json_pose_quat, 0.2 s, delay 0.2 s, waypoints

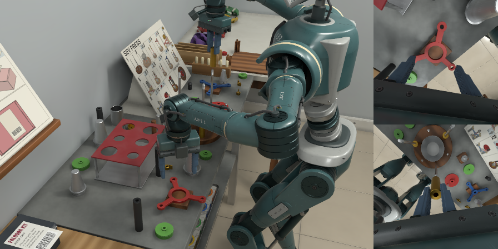R 357 7 308, 0 1 -100, 94 -35 0, 20. L 266 440 108, 0 0 -100, -75 -66 0, 80. Base. Camera -162 1244 828, 38 -76 -53, -89 -45 1
{"right": {"position": [0.357, 0.007, 0.308], "rotation": [0.003, -0.820, -0.572, 0.000], "gripper": 0.020}, "left": {"position": [0.266, 0.440, 0.108], "rotation": [0.002, 0.910, -0.414, 0.000], "gripper": 0.080}, "base": [0.000, 0.000, 0.000]}

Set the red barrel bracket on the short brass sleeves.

{"right": {"position": [0.358, 0.007, 0.309], "rotation": [-0.001, -0.820, -0.572, -0.004], "gripper": 0.013}, "left": {"position": [0.266, 0.440, 0.060], "rotation": [0.001, 0.911, -0.412, 0.001]}}
